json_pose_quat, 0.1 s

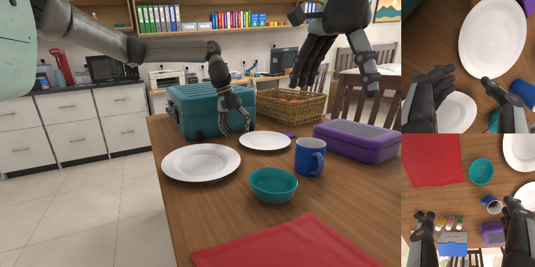R 639 -30 287, 0 0 -100, 0 100 0, 126, tips 0 -75 145, 23 74 147, 0 74 147, -23 74 147. L 630 349 74, 21 -20 -96, 67 -68 29, 48, tips 0 34 145, 23 -32 147, 0 -32 147, -23 -32 147. Camera 291 -343 355, 25 90 -35, 95 -29 -8
{"right": {"position": [0.639, -0.030, 0.287], "rotation": [0.001, 0.000, -1.000, 0.001], "gripper": 0.126, "thumb": [0.000, -0.075, 0.145], "index": [0.023, 0.074, 0.147], "middle": [0.000, 0.074, 0.147], "ring": [-0.023, 0.074, 0.147]}, "left": {"position": [0.630, 0.349, 0.074], "rotation": [0.136, 0.915, 0.376, 0.059], "gripper": 0.048, "thumb": [0.000, 0.034, 0.145], "index": [0.023, -0.032, 0.147], "middle": [0.000, -0.032, 0.147], "ring": [-0.023, -0.032, 0.147]}}

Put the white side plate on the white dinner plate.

{"right": {"rotation": [0.000, 0.000, -1.000, 0.000]}, "left": {"position": [0.635, 0.355, 0.073], "rotation": [0.134, 0.898, 0.415, 0.064], "gripper": 0.042, "thumb": [0.000, 0.030, 0.145], "index": [0.023, -0.028, 0.147], "middle": [0.000, -0.028, 0.147], "ring": [-0.023, -0.028, 0.147]}}
